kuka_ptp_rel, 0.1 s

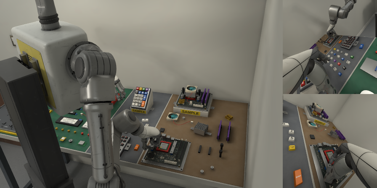R joints -21 27 -50 128 -36 -82 72, 308 -197 36, 2 -2 -100, 93 -37 3, 5, tips 17 36 121, 19 66 123, 7 49 68, -11 46 60. L joints 27 72 -65 139 58 -42 -11, 377 192 133, 0 0 -100, -14 99 -1, 104, tips 9 10 133, 25 -112 135, 7 -113 135, -11 -113 131. Torso joints 906. Base. Camera -307 -903 880, 54 67 -51, 75 -66 -7

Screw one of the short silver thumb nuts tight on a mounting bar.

R: PTP_REL {A1 2.53, A2 6.76, A3 -1.87, A4 1.02, A5 5.46, A6 7.70, A7 -5.44}
